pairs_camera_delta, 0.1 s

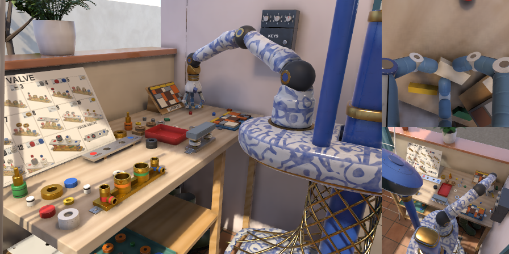R 11 -102 1543, -2 94 33, -91 -15 39, 24, tips 0 -20 132, 18 9 133, -18 9 133. Base. Camera 1193, 3 -95 -32

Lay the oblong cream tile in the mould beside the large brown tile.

position x=+10 y=-22 z=-18 rotation rx=+0.0 ry=+3.2 rz=+1.6 grip=-15 thumb thumb_x=+0 thumb_y=+1 thumb_z=+0 index index_x=-5 index_y=-1 index_z=-3 middle middle_x=+5 middle_y=-2 middle_z=-3 | base forward=+0 left=+0 turn_left=+0.0
